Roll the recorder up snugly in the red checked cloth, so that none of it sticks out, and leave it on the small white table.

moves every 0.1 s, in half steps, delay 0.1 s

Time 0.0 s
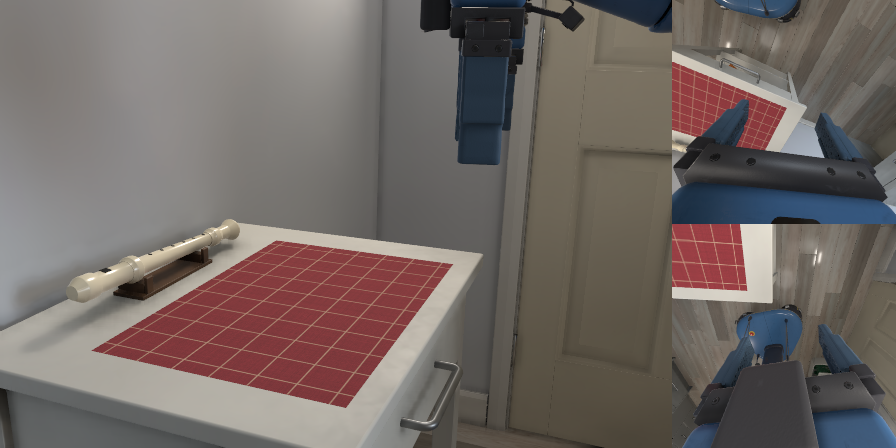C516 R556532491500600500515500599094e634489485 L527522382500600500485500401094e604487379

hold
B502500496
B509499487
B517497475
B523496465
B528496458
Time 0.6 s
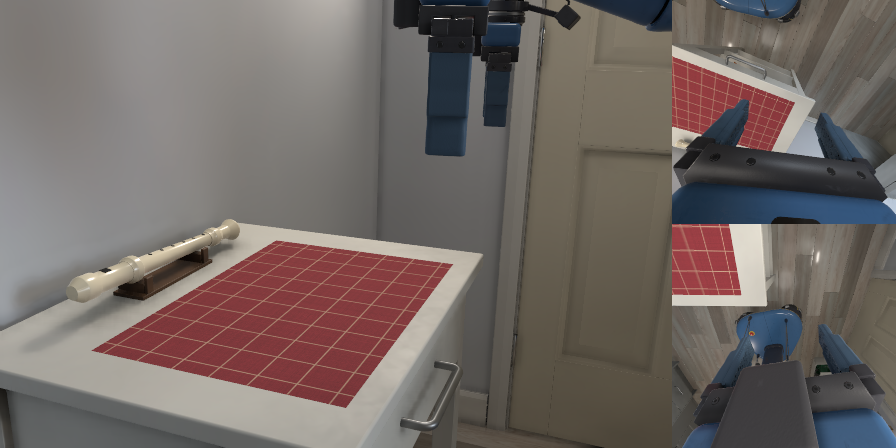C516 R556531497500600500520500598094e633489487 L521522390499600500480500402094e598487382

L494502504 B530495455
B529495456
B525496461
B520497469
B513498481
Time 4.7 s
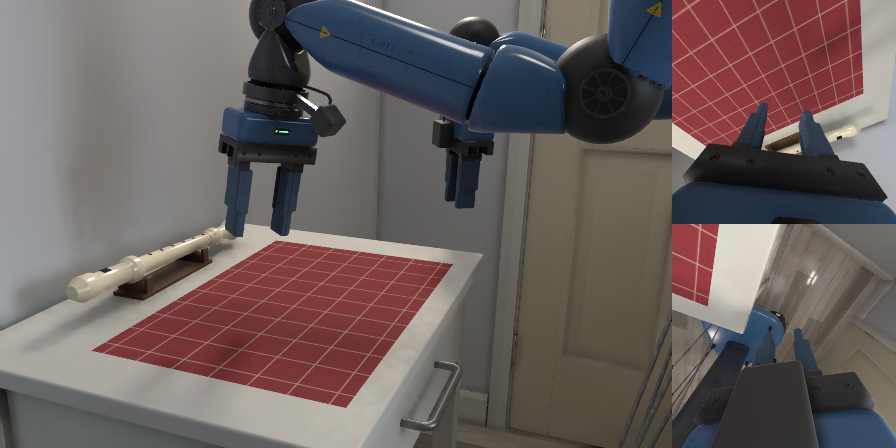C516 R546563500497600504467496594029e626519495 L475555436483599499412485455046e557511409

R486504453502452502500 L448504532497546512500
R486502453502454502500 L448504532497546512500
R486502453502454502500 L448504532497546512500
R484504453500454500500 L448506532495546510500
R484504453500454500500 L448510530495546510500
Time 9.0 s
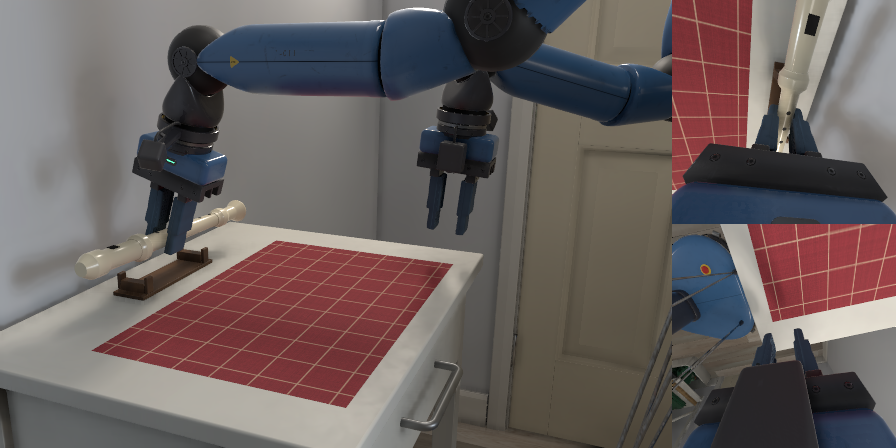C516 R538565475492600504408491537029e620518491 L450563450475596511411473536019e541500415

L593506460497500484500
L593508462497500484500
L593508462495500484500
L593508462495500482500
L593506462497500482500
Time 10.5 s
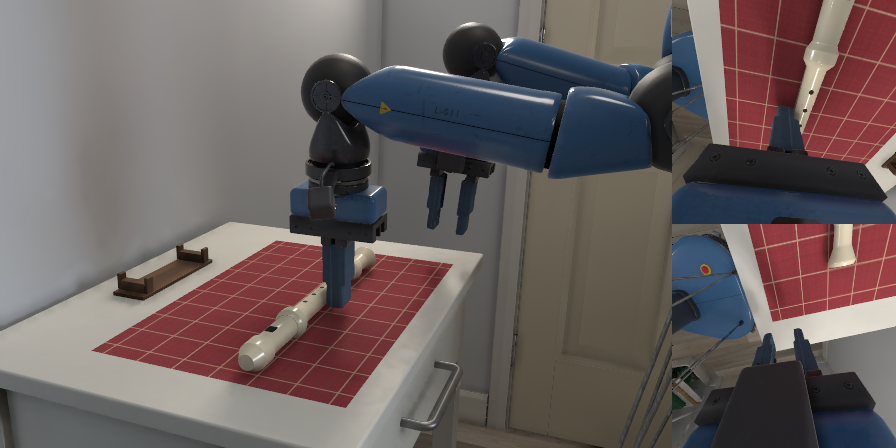C516 R538565475492600504408491537029e620518491 L501574429501600505407500536000e576518401

L502460496496500500540
L487460491496500502540
L473470486496500502540
L465486483496500500540
L465498483496502500536
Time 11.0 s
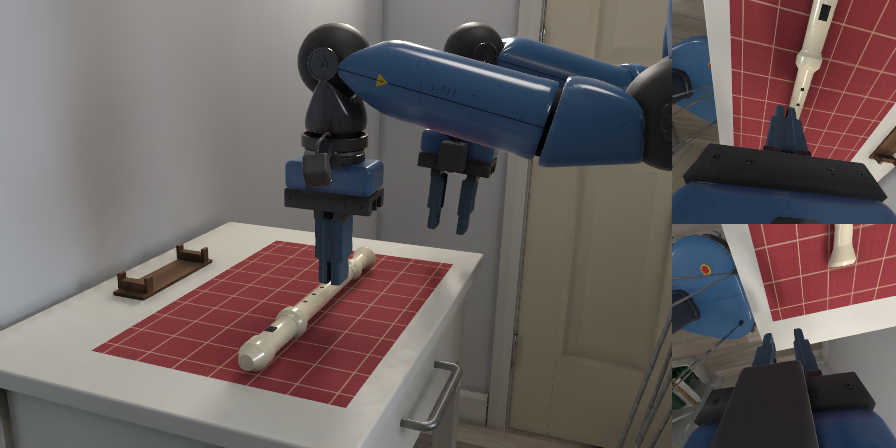C516 R538565475492600504408491537029e620518491 L498565427500600501407499536018e572517401

L479500490
hold
L500500500
hold
L500502500
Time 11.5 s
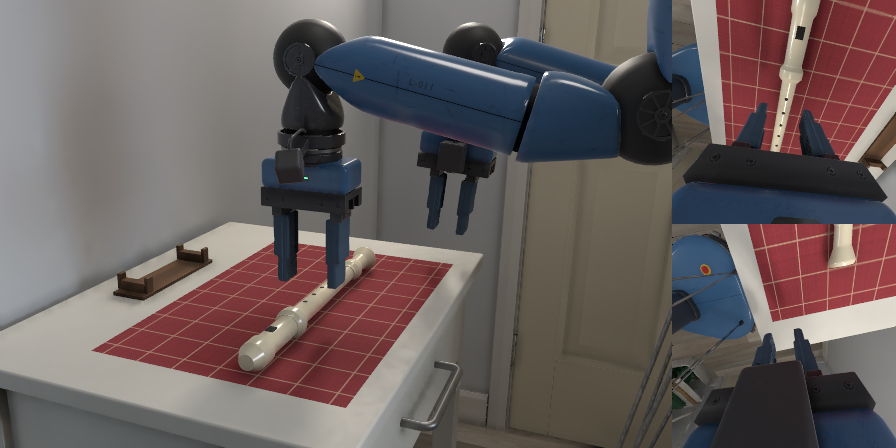C516 R538565475492600504408491537029e620518491 L494566425500600500407500537046e570516402

L500522500
L500544500
L500546500
L500534500
L502518500
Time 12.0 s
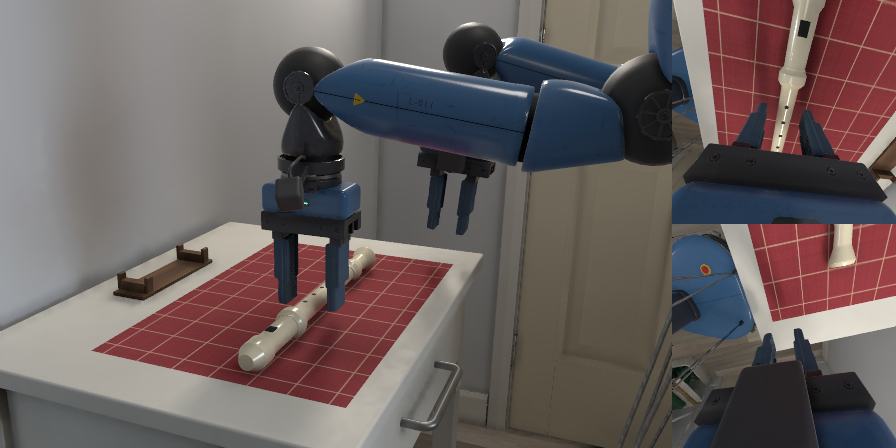C516 R538565475492600504408491537029e620518491 L494574425500600500407500537046e570516402

hold
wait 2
L500500500500500500460
L500500500500500500460
L500498500500500500460
hold
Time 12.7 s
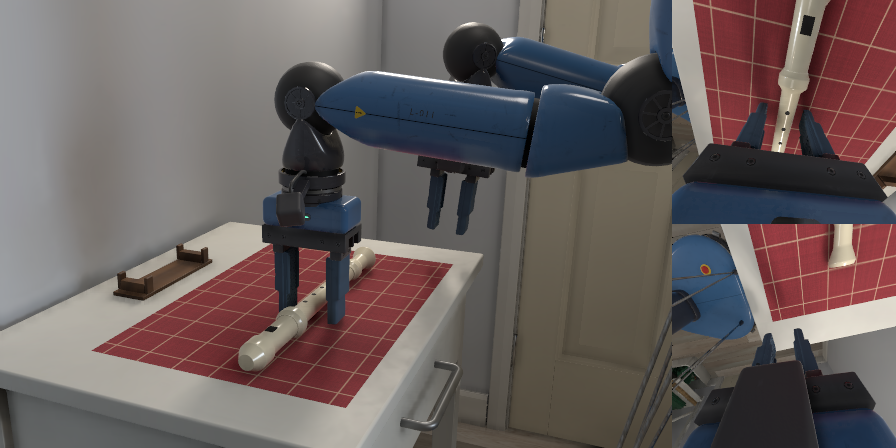C516 R538565475492600504408491537029e620518491 L494576425500600500407500537040e571516402

L500500500500500500460
hold
hold
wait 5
L508486505
L521476510
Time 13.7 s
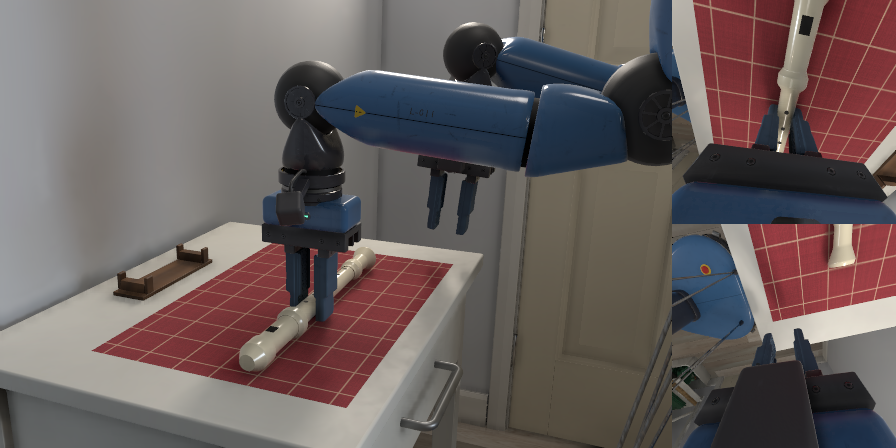C516 R538565475492600504408491537029e620518491 L494575425500600500407500537019e571516402

L531488516
L538504519
L527514516
L511514507
L504510502
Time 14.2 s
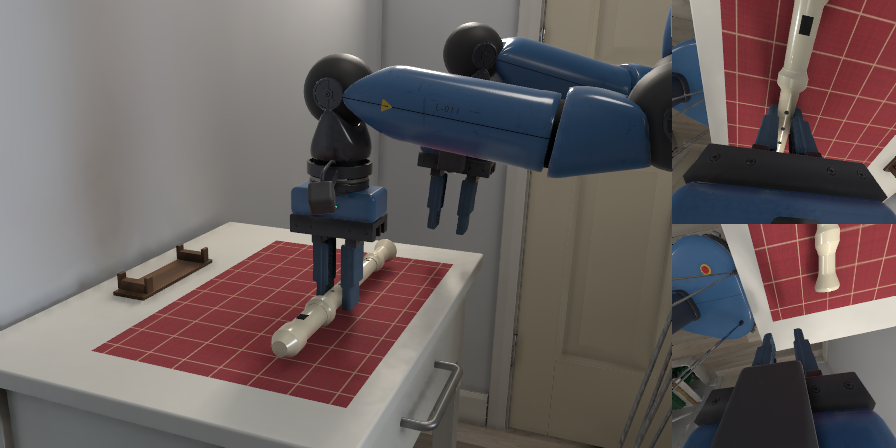C516 R538565475492600504408491537029e620518491 L502575429500600500407500537019e577518401

hold
L500500500500502500500
hold
hold
L500500500500500500510
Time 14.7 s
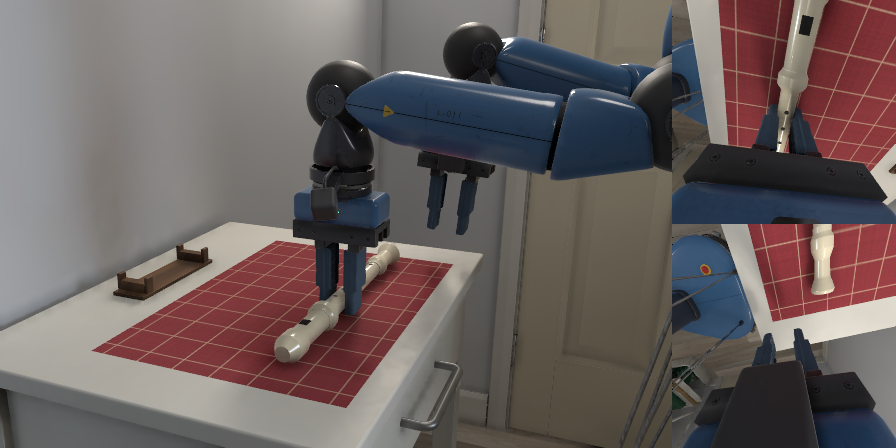C516 R538565475492600504408491537029e620518491 L502576429500600500407500538019e577518401

hold
hold
hold
hold
hold
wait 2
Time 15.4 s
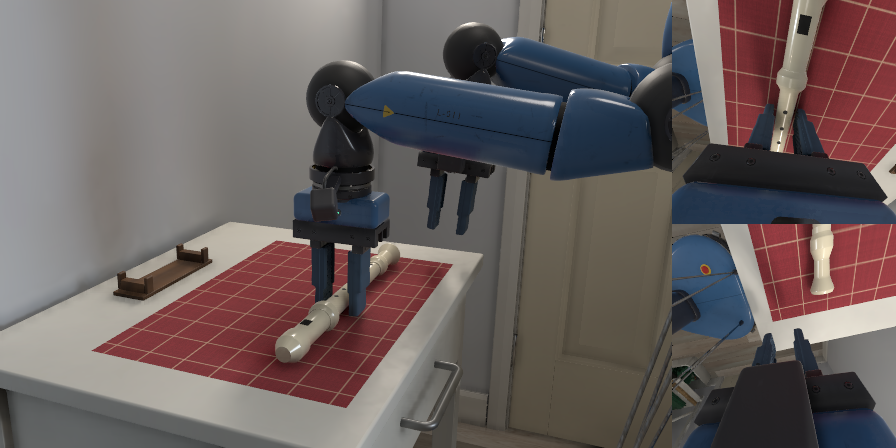C516 R538565475492600504408491537029e620518491 L502576429500600500407500538029e577518401

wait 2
R500500498 L500496500
R497502490500500498500 L500476500
R493506483498500496500 L500458496
R488510473498500494500 L502458478
R485512465498500494500 L504466456
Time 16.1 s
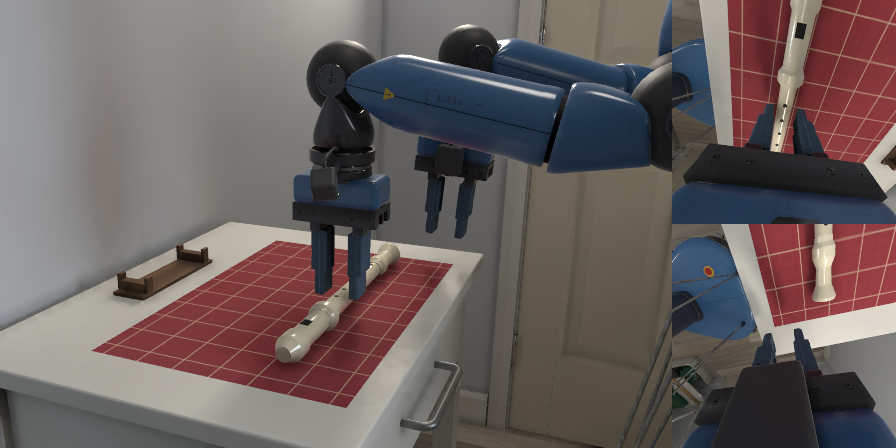C516 R537567472494600503408494537029e618518491 L502569428500600500407500538029e577518401

R485514459498500494500 L508484429
R485516459497500492500 L511500409
R489520469498500494500 L512508399
R492522481 L510508401
R495522490 L507514417
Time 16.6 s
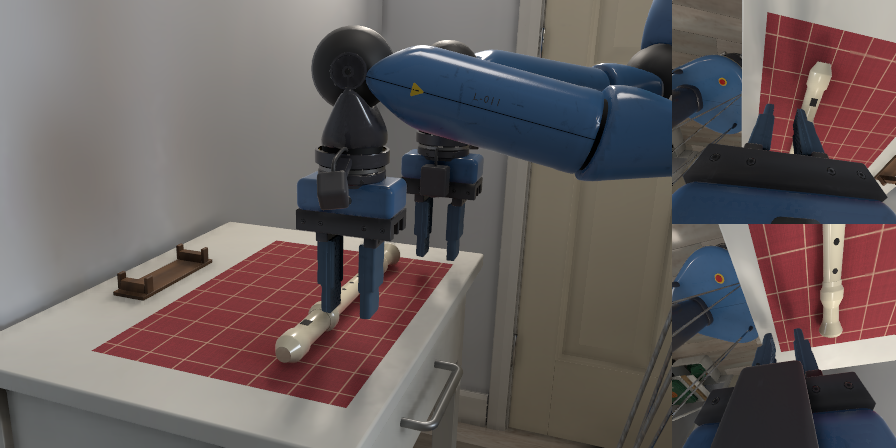C516 R533572462500600501407500538029e610516487 L504567405500600500407500538029e582519396

R500522498 L507522437
R500516502 L505532463
R500510502 L501538488
R500508500 L500532498
R500508500 L500518500
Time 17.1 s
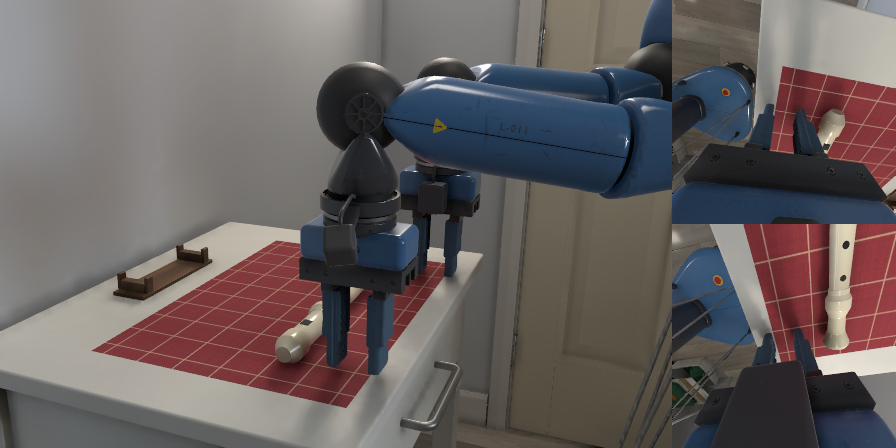C516 R533576462500600501407499538029e609515486 L505576394500600500407500538029e585519395

L500508500
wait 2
R502504500500500498490 L500504500500500500471
R502504500500500498490
R502504500500500498490
hold
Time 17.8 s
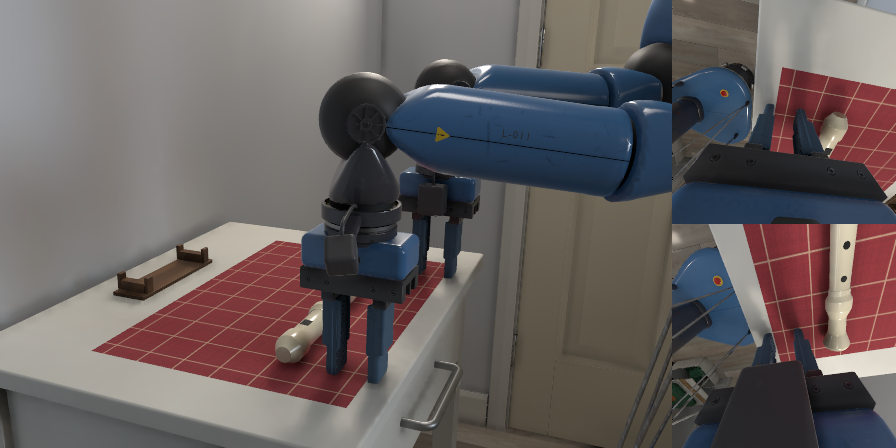C516 R533577462500600500407499538029e609515486 L505576394499600500407499538028e586519395

hold
hold
hold
hold
R502504500500500500490
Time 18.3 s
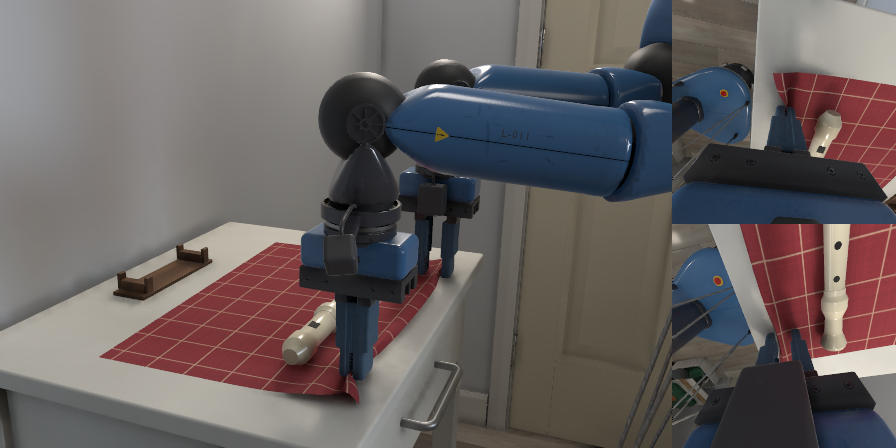C516 R533577462500600500407499538019e609515486 L505576394499600500407499538002e586519395

R502504500500500500490
R502504500500500498491
hold
R502504502500500498495
R502504502500500500495
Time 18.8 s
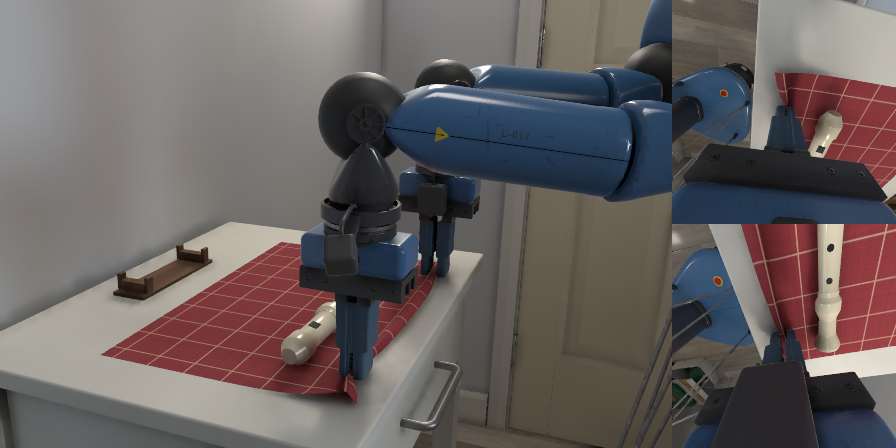C516 R533577462499600500407499538010e609515487 L505576394499600500407499538002e586519395

R502504500500500500495
hold
hold
hold
hold
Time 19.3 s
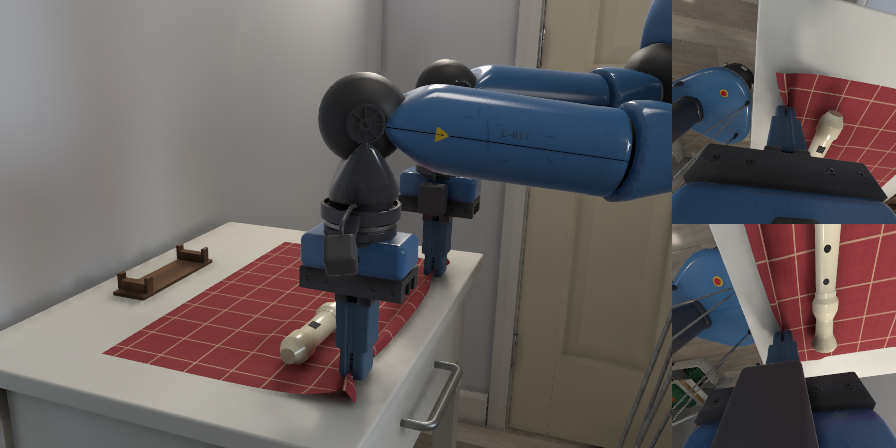C516 R533577462499600500407499538002e609516487 L505576394499600500407499538002e586519395

hold
hold
hold
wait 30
R496484504 L496484502
R491466507 L488464505
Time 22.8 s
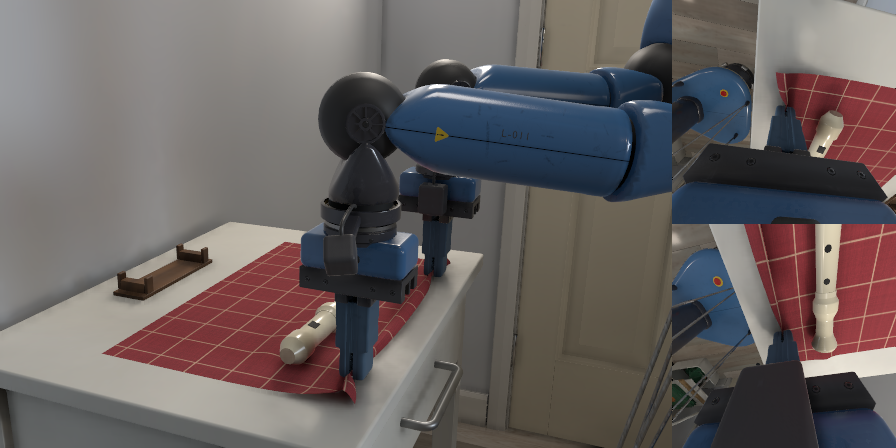C516 R533576462499600500407499538002e609516487 L505576394499600500407500538002e585519395

R479456508 L479454508
R471458512 L471458512
R461468515 L461470517
R455482518 L453482520
R453494520 L453494518
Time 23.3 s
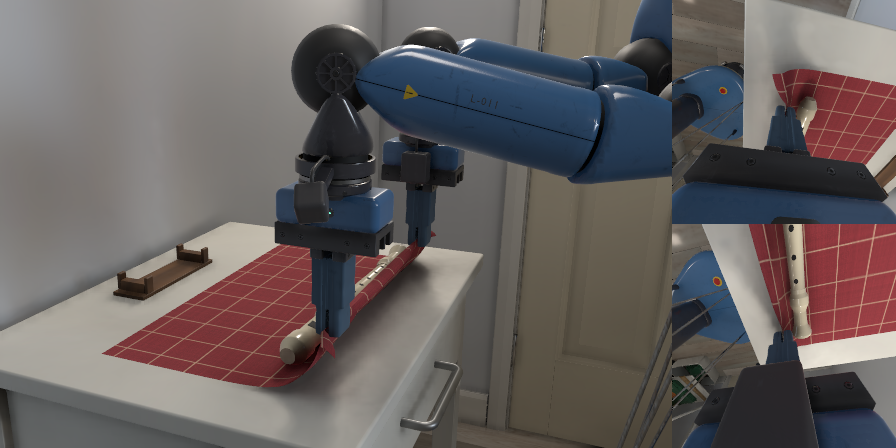C516 R525566465499600500407499538002e601513486 L497566397499600500407500538002e575518395

R457502517 L457502517
R467508515 L467510515
R477512510 L477512510
R488508505 L488508505
hold
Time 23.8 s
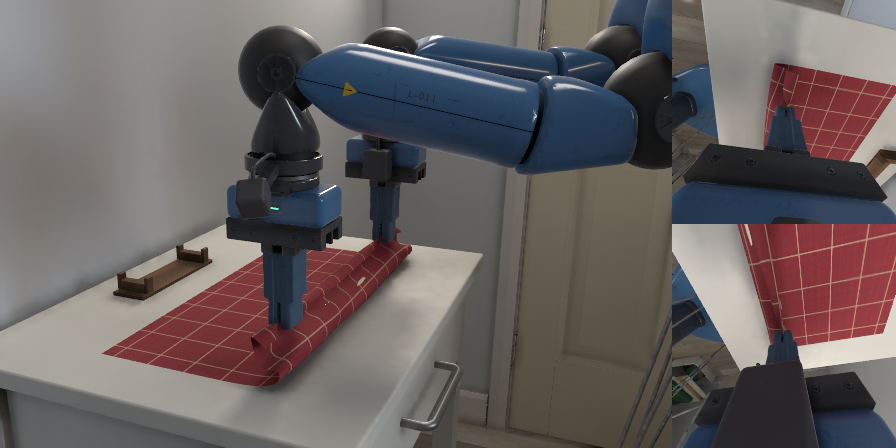C516 R516568469500600500407500538002e594510486 L488568401500600500407500538002e567516396

R500500500
hold
hold
hold
hold
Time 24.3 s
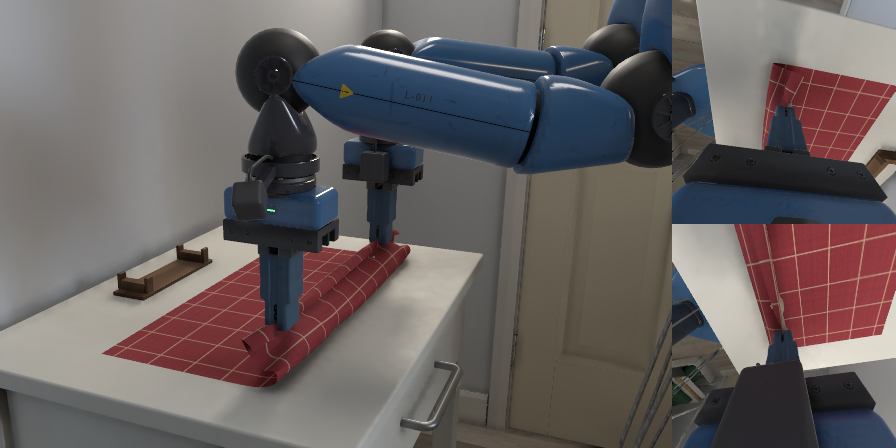C516 R515568469500600500407500538002e594510486 L488568401500600500407500538002e567516396

R500498500500500500514 L500500500500500500514
hold
L500498500
hold
hold
L500500500
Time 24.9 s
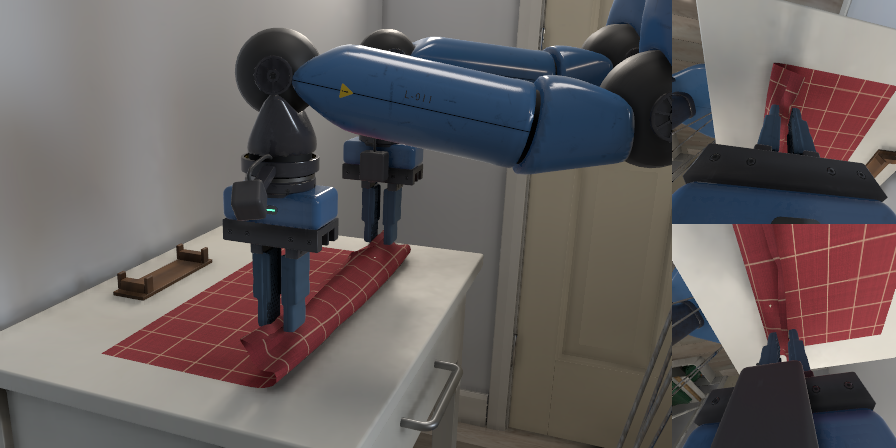C516 R515568469500600500407500538016e594510486 L488568401500600500407500538016e567516396

R500500500 L498500500
R492502505 L492502505
R485504509 L485506509
R481508510 L481510510
R481506508500500502500 L481506508
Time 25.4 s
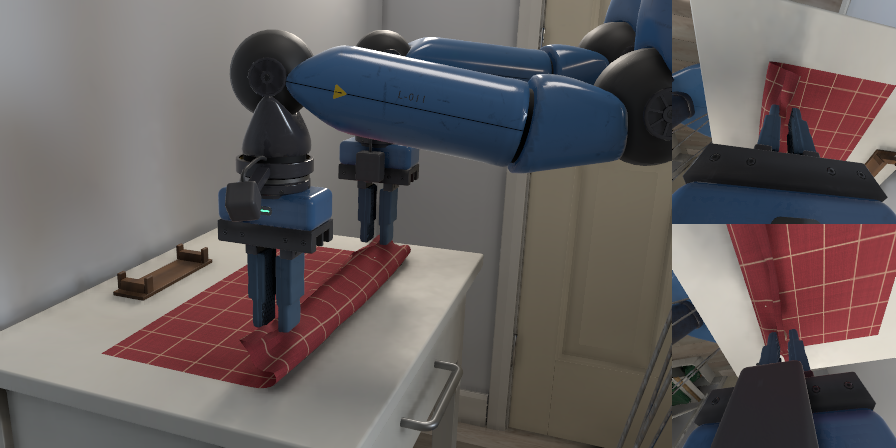C516 R513569470500600500407500538016e591508486 L485569402500600500407500538016e564515397

R490490505505500510500 L490488505505500510500
R504474498509500517500 L504474498510500519500
R527474488510500525500 L529472488510500525500
R551486480513500531500 L551484480512500529500
R560504477513500531500 L558504477513500531500
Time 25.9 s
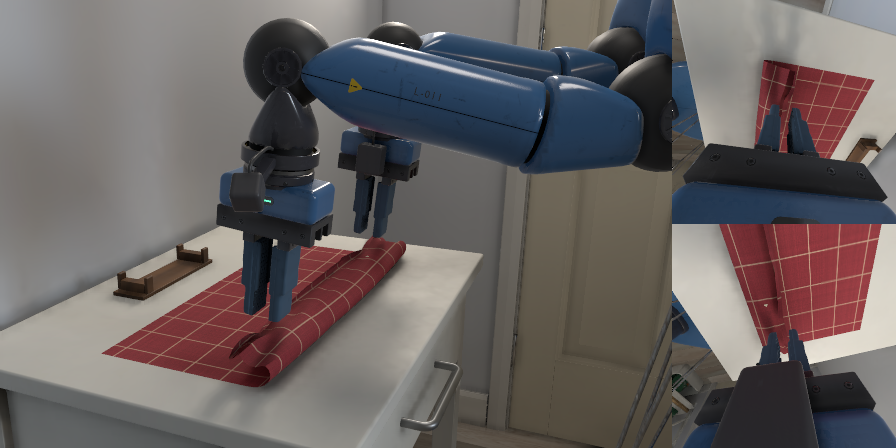C516 R515565469484599507409483537016e604514486 L487565401485599506409483537016e579518395

R556520477512500529500 L554520478512500529500
R543530483507500517500 L543530483507500517500
R527534490 L525534490
R506534498 L504534498
R490530503 L492530503
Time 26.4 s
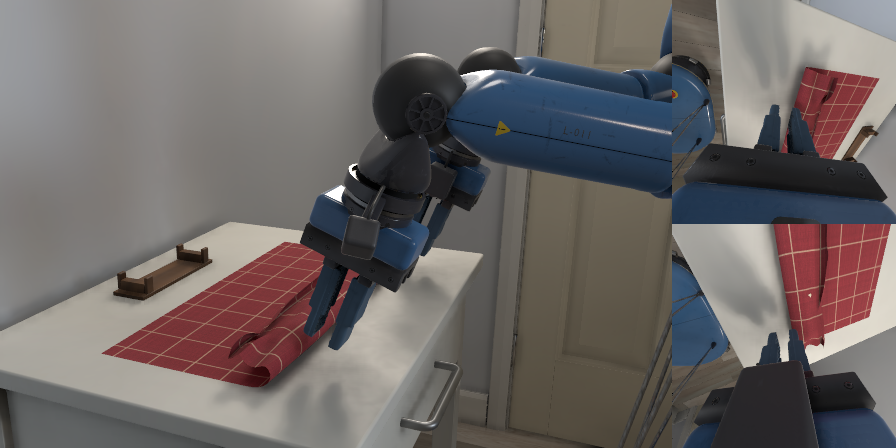C516 R527570465468594514413465535016e618518488 L498570397468594513413465536016e596519395

R484514505 L486514505
R483496507 L483496507
R473484512 L473484512
R463478515 L463480517
R455482518 L453484520
